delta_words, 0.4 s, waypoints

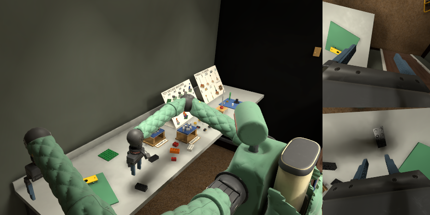R -120 916 1140, 0 100 0, -46 0 -89, 48. L -410 692 754, 0 100 0, -64 0 -77, 110. Base. Camera 1009, 1 43 90, 100 -2 0

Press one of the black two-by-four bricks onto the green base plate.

R right 28 down 45 near 41 ccw 3 L right 0 tipaway 0
